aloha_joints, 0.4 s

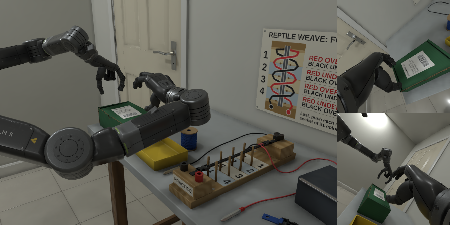R joints 76 34 -33 47 140 -99 -78, 578 -212 190, -7 83 -56, -11 55 83, 60, tips 15 10 124, 24 84 125, 7 84 125, -10 40 66, -21 39 60. L joints 105 25 -80 99 59 -92 75, 571 58 152, 3 0 -100, -100 -8 -3, 58, tips 15 -10 124, 24 -84 125, 7 -84 125, -10 -40 66, -21 -39 60. Torso joints 179. Base. Camera 232 -965 440, 47 81 -34, 86 -50 -1
[1.835, 0.444, -1.393, 1.731, 1.032, -1.614, 1.304, 0.61, 0.015, -0.010, 0.124, 0.024, -0.084, 0.125, 0.007, -0.084, 0.125, -0.010, -0.040, 0.066, -0.021, -0.039, 0.060, 1.330, 0.588, -0.568, 0.813, 2.445, -1.733, -1.357, 0.62, 0.015, 0.010, 0.124, 0.024, 0.084, 0.125, 0.007, 0.084, 0.125, -0.010, 0.040, 0.066, -0.021, 0.039, 0.060, 0.179, 0.000, 0.000, 0.000]

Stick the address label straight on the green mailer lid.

[1.899, 0.571, -1.335, 1.879, 1.138, -1.693, 1.302, 0.62, 0.015, -0.009, 0.124, 0.024, -0.084, 0.125, 0.007, -0.084, 0.125, -0.010, -0.041, 0.066, -0.021, -0.039, 0.060, 1.330, 0.585, -0.569, 0.802, 2.444, -1.738, -1.363, 0.62, 0.015, 0.010, 0.124, 0.024, 0.084, 0.125, 0.007, 0.085, 0.125, -0.010, 0.041, 0.065, -0.021, 0.039, 0.059, 0.180, 0.000, 0.000, 0.000]
